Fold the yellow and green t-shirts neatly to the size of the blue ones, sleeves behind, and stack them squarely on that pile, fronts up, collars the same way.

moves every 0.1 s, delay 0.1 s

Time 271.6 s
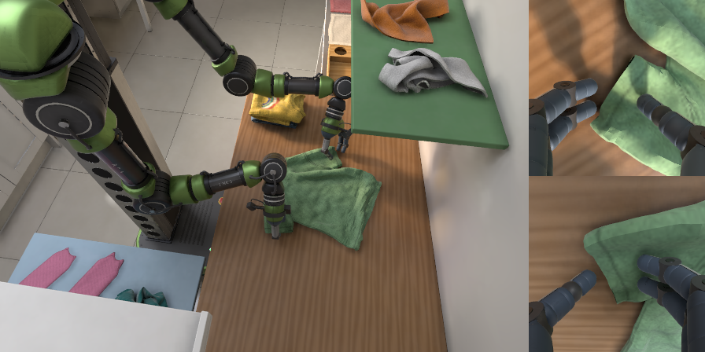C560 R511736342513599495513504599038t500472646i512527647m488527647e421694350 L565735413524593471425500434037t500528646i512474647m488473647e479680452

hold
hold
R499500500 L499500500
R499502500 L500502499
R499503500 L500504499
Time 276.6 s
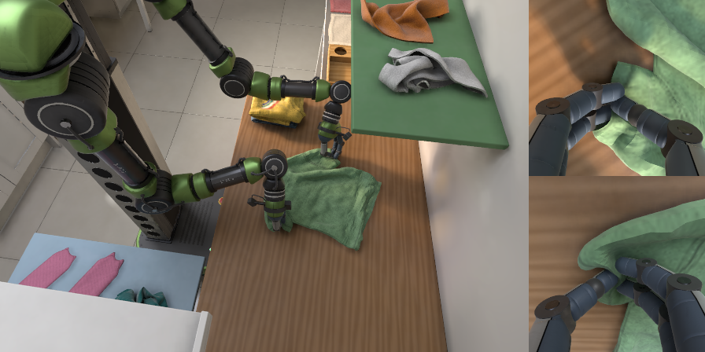C560 R511736346513599495513504599000t500493646i512507646m488506648e422694351 L562736411524593472425500434000t500503641i512498643m488493644e476681451

L497496507t500498499i500501500m500504499
R499498498501500500500 L496498508500499500500t500497499
R499499498 L495499509499498500500
R498499498502500500500 L494499510499496500500i500503499
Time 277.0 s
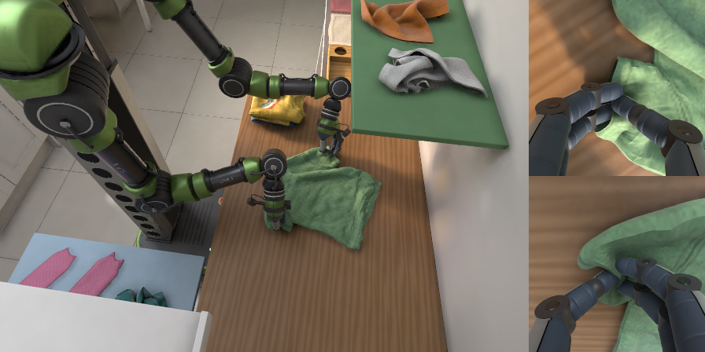C560 R511735345513599495513503599000t500493646i512507646m488506648e422694351 L561735414525593472425500434000t500504642i512497644m488493645e475682452

R498499498502500499500 L494499511499495501500
R498499498503500499500 L493499512499494501500
R498500498504499499500 L492499512498494501500
R499500497505499499500 L491500513498493501500
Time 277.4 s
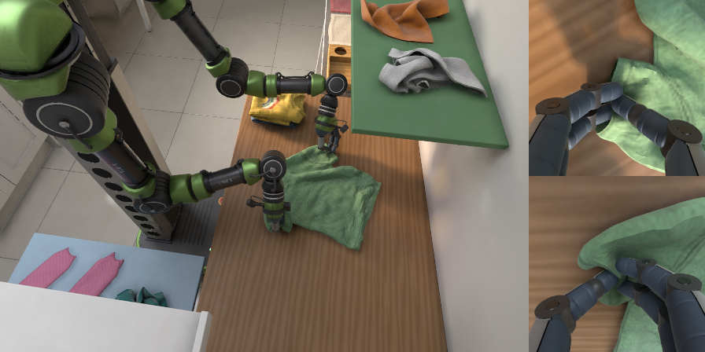C560 R511735345513599498513501599000t500493646i512507646m488506648e421694350 L559735417525593472429499430000t500504642i512496644m488493645e472683454

R498500497505500499500 L491500514498491502500
R498499497505500499500 L490500515498490502500
R498499497505500499500 L490500515498490502500m500505499
R498499497505500499500 L491500514498491502500
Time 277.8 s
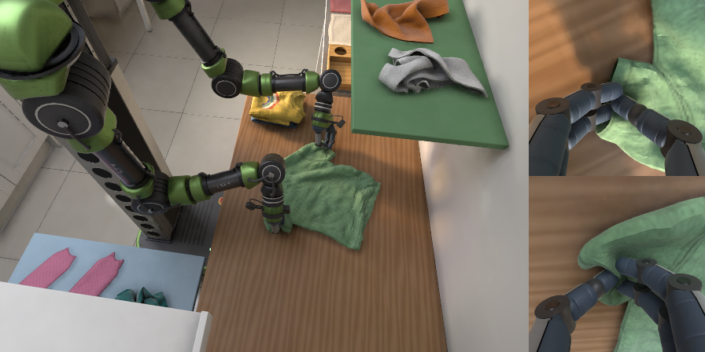C560 R510735344514599503512495599000t500493646i512507646m488506648e420694350 L557735422526593473436495424000t500504642i512496644m488493645e468686456

R498500497504500499500 L493500512498493501500
R499500498503500500500 L494499508499494501500m500505498
R499500499502500500500 L496499505t500495498
hold
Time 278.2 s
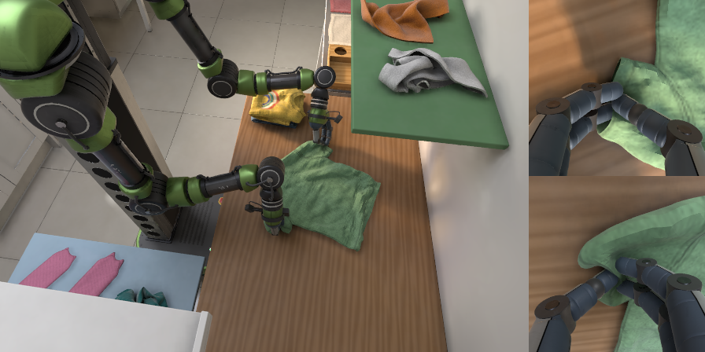C560 R510735343515599508512491599000t500493646i512507646m488506648e419694349 L555735425527592473442493419000t500504642i512497644m488494645e464687457

hold
Li500504499
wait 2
R499499500501500500500 L498497499
R499499500502500500500 L498494498500499499500
R499499500504500499500 L497489496
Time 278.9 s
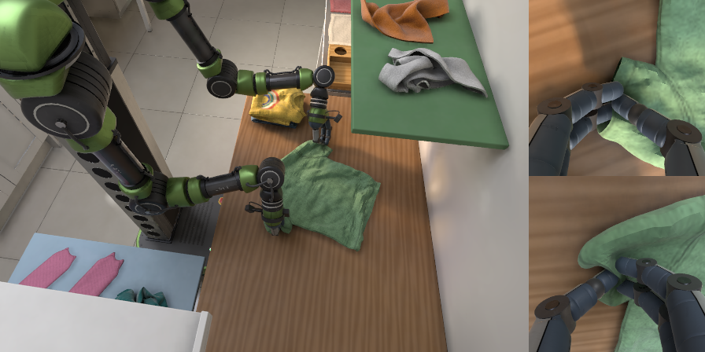C560 R510735343515599508512490599000t500493646i512507646m488506648e419694349 L554735426527593473443493418000t500504642i512497645m488493645e463688457

R499499499506500499500 L496484494501498498500
R499499499507500499500 L494481492502497497500
R499499499508500499500 L493479490502497497500
R499499499509500499500 L492478488502496497500
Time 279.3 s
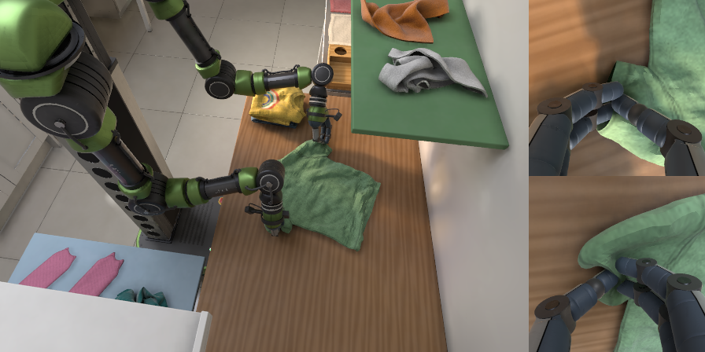C560 R510735343516598514512484598000t500493646i512507646m488506648e419694349 L554731424529592475445495417000t500504642i512497645m488493645e461688457

R499499499509500498500 L492479487502496497500
R499499499509500498500 L491481486503496498500
R499499499509500498500 L491482485504496498500
R499499499509500499500 L491483484504495498500
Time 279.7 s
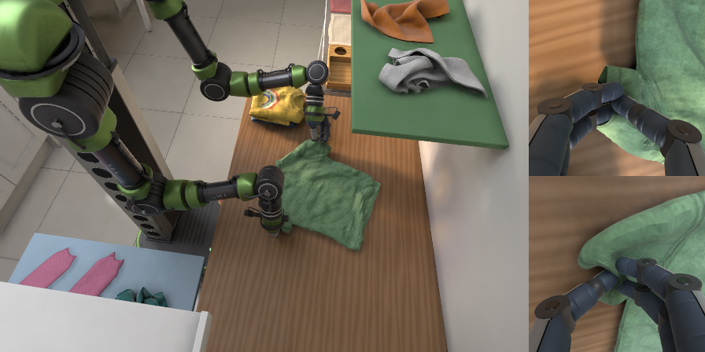C560 R510735343517596523512474596000t500493646i512507646m488506648e418694349 L551725420533592479448499415000t500504642i512497645m488493645e458690456

R499499499509500499500 L490484483504495498500
R499500500509499499500 L489486481504495498500
R499499499509500499500 L488487480504495497500
R499500500509500499500 L488488480504494497500
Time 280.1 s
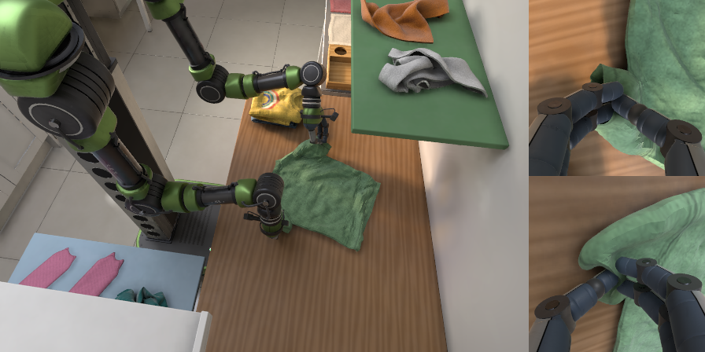C560 R510735343518593533511465593000t500493646i512507646m488506648e417694349 L549720415536592485453504412000t500504642i512497645m488493645e455690454

R499499499508500499500 L489490481503495498500
R499499500506500499500 L491492484503496498500
R499499500504500499500 L493495489502497499500
L496497494
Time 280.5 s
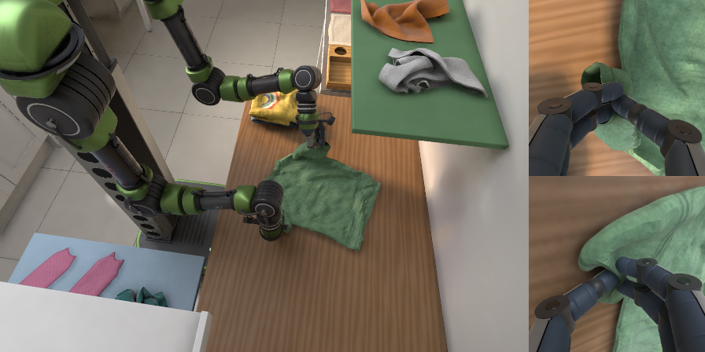C560 R510735343519589541511456589000t500493646i512507646m488506648e417694348 L546716409539592491458509410000t500504643i512497645m488493645e452691452

R499500500 L498498497
R499500500501500500500
hold
hold
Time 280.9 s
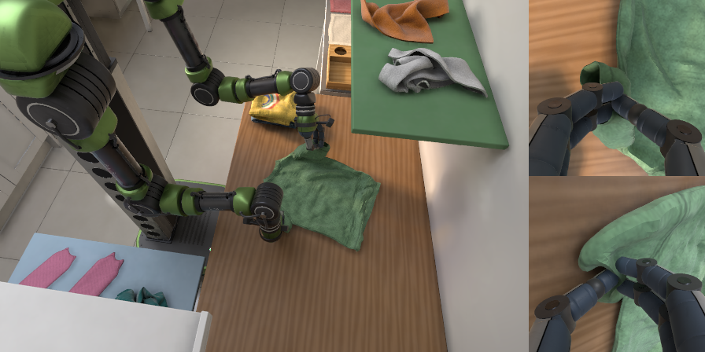C560 R510735343519588543510455588000t500493646i512507646m488506648e417694348 L545716407540592492460510409000t500504643i512497645m488493645e452691451

hold
hold
L498499499501499500500
L496499496501498499500
L494498491502497499500
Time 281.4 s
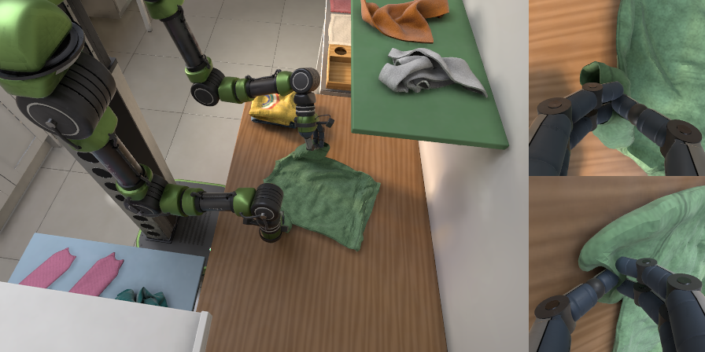C560 R510735343519588543510454588000t500493646i512507646m488506648e417694348 L545716407540592493460510409000t500504643i512497645m488493645e452691451

L492498486503496498500
L489498480505495498500
L487498476506494498500
L486499474507494498500
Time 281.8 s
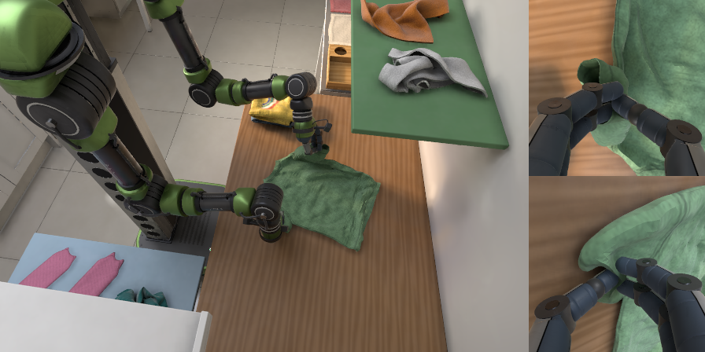C560 R510735343519588543510454588000t500493646i512507646m488506648e417694348 L542715403541591499464515408000t500504643i512497645m488493645e450691450

L486499473507493497500
L486500473506494497500
L486502474506494497500
L486506475506495498500
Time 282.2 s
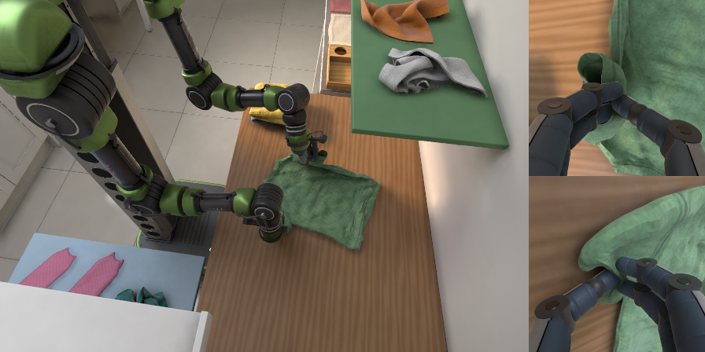C560 R510735343519588543510454588000t500493646i512507646m488506648e417694348 L538715394544590509472523407000t500504643i512497645m488493645e449691447

L486509475506495498500
L487512475506495498500
L487515476507495498500
L488516477506496499500
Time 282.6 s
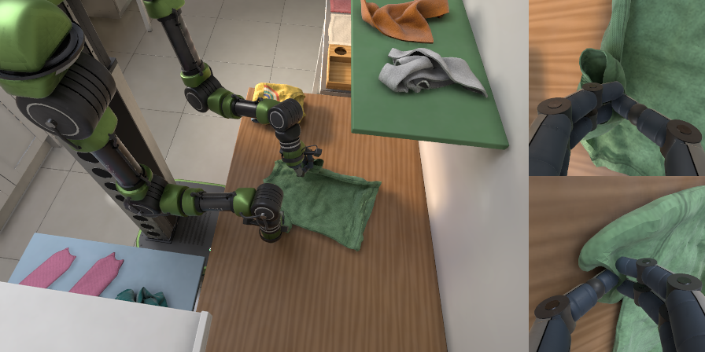C560 R510735343519588543510454588000t500493646i512507646m488506648e417694348 L534718386545588517478530407000t500504643i512497645m488493645e448691444

L488517478506496499500
L488518479505496499500
L489518480505496499500
L490518483504497499500
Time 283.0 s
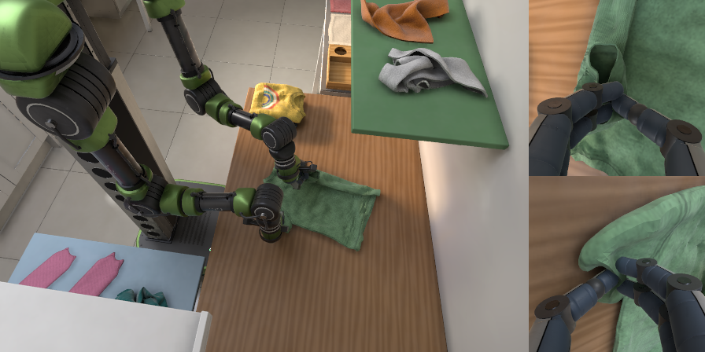C560 R510735343519588543510454588000t500493646i512507646m488506648e417694348 L531724379545586526483537409000t500504643i512497645m488493645e448690440

L491516486503497499500
L493512490502498499500
L495508493
L497505496
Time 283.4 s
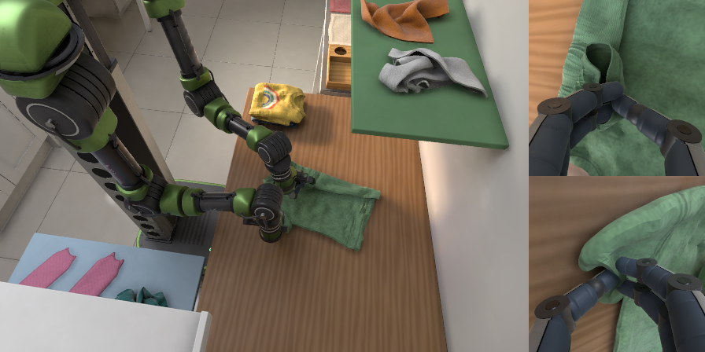C560 R510735343519588543510454588000t500493646i512507646m488506648e417694348 L528729375545584530486540410000t500504643i512497645m488493645e448690437

hold
hold
hold
L499499501501500500500
hold
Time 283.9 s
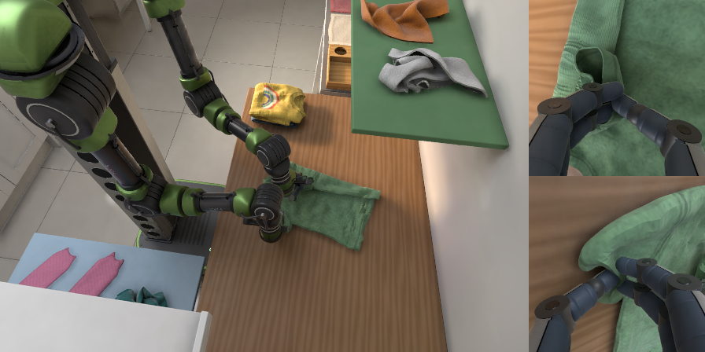C560 R510735343519588543510454588000t500493646i512507646m488506648e417694348 L528730374545584530486540410000t500504643i512497645m488493645e448689437

hold
hold
hold
L500502501
L500504501501500500500
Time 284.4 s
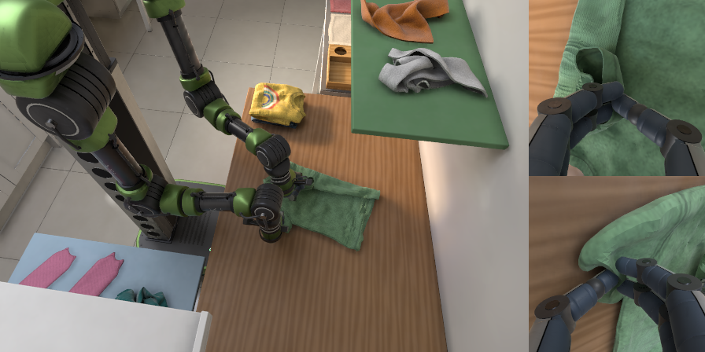C560 R510735343519588543510454588000t500493646i512507646m488506648e417694348 L528730374545584531486541410000t500504643i512497645m488493645e449689436

L500505502
L500506502502500500500
L499506502502500500500
L499506501502500500500
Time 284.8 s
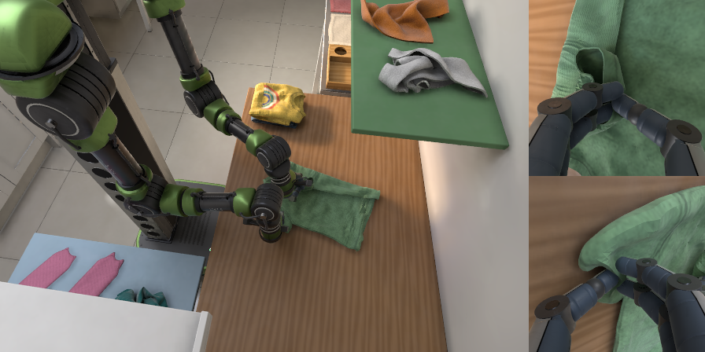C560 R510735343519588543510454588000t500493646i512507646m488506648e417694348 L528732374545583532486542410000t500504643i512497645m488493645e449689436

Lt500498499i500501499m500503499
L499502500t500504502i500495501m500498501
L499501499t500508503i500492502m500495502
L499501499t500510503i500491502m500494501
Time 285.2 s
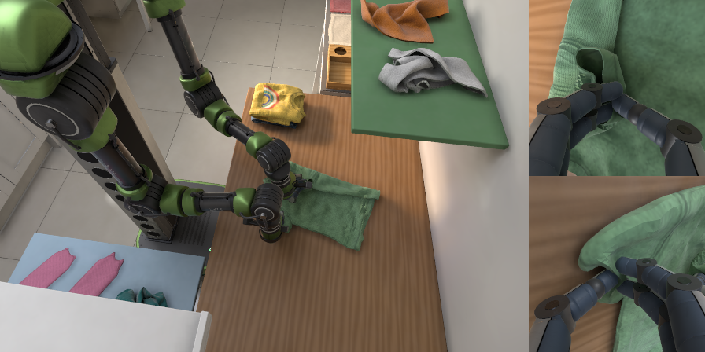C560 R510735343519588543510454588000t500493646i512507646m488506648e417694348 L528733374544583534486544411000t500505643i512496645m488493646e449689436

Li500493501m500494501
L499500499m500496500
L499500499t500503500i500496500m500497500
L499500499t500503500i500496500m500497500
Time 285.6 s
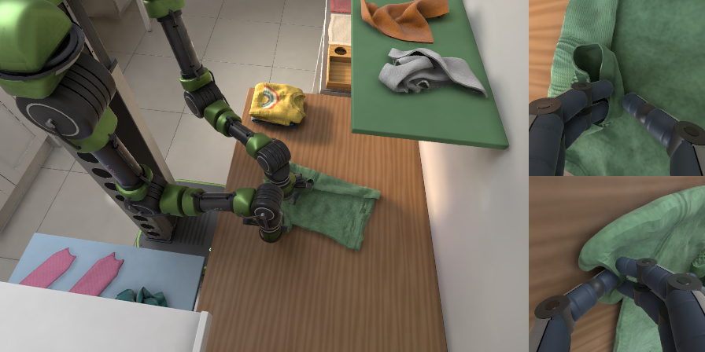C560 R510735343519588543510454588000t500493646i512507646m488506648e417694348 L528734374545583534486544411010t500514646i512487647m488487647e449689436

L499501499t500503500i500496500m500497500
L499500499
L497498498
L495494497499499500500m500499500
